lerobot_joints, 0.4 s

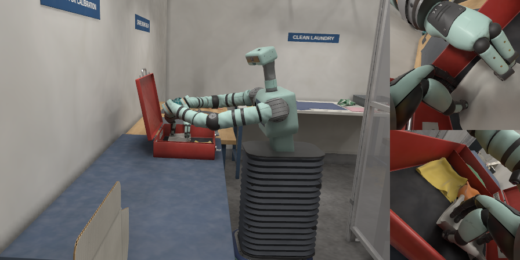R joints 76 48 -56 93 120 -76 -14, 521 -60 30, 0 0 -100, 2 100 0, 27, tips 13 19 104, 18 60 105, 3 59 105. L joints 84 12 -37 46 108 -93 -25, 607 -62 30, 0 0 -100, 2 100 0, 28, tips 13 -19 104, 18 -59 105, 3 -59 105. Torso joints 187. Base. Camera 499 1922 528, -1 -97 -23, -100 0 4
{"right_j1.pos": 75.7, "right_j2.pos": 48.3, "right_j3.pos": -56.2, "right_j4.pos": 93.0, "right_j5.pos": 119.8, "right_j6.pos": -76.4, "right_j7.pos": -13.9, "right_grip.pos": 34, "right_thumb_x.pos": 12.8, "right_thumb_y.pos": 19.4, "right_thumb_z.pos": 104.2, "right_index_x.pos": 17.8, "right_index_y.pos": 59.7, "right_index_z.pos": 105.1, "right_middle_x.pos": 3.3, "right_middle_y.pos": 58.8, "right_middle_z.pos": 105.4, "left_j1.pos": 84.5, "left_j2.pos": 12.3, "left_j3.pos": -37.3, "left_j4.pos": 45.7, "left_j5.pos": 107.6, "left_j6.pos": -92.8, "left_j7.pos": -24.8, "left_grip.pos": 34, "left_thumb_x.pos": 12.8, "left_thumb_y.pos": -19.2, "left_thumb_z.pos": 104.2, "left_index_x.pos": 17.5, "left_index_y.pos": -59.2, "left_index_z.pos": 105.3, "left_middle_x.pos": 3.3, "left_middle_y.pos": -59.5, "left_middle_z.pos": 105.0, "t1.pos": 187.4, "forward.pos": 0.0, "left.pos": 0.0, "turn_left.pos": 0.0}

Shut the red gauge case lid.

{"right_j1.pos": 76.3, "right_j2.pos": 48.6, "right_j3.pos": -56.1, "right_j4.pos": 93.1, "right_j5.pos": 120.4, "right_j6.pos": -76.8, "right_j7.pos": -13.5, "right_grip.pos": 36, "right_thumb_x.pos": 12.9, "right_thumb_y.pos": 18.9, "right_thumb_z.pos": 104.2, "right_index_x.pos": 18.0, "right_index_y.pos": 60.4, "right_index_z.pos": 105.1, "right_middle_x.pos": 3.2, "right_middle_y.pos": 59.6, "right_middle_z.pos": 105.5, "left_j1.pos": 84.7, "left_j2.pos": 12.8, "left_j3.pos": -37.3, "left_j4.pos": 46.7, "left_j5.pos": 108.0, "left_j6.pos": -93.5, "left_j7.pos": -23.7, "left_grip.pos": 35, "left_thumb_x.pos": 12.9, "left_thumb_y.pos": -18.4, "left_thumb_z.pos": 104.2, "left_index_x.pos": 17.2, "left_index_y.pos": -60.3, "left_index_z.pos": 105.3, "left_middle_x.pos": 3.4, "left_middle_y.pos": -59.7, "left_middle_z.pos": 105.4, "t1.pos": 187.4, "forward.pos": 0.0, "left.pos": -0.2, "turn_left.pos": 0.0}
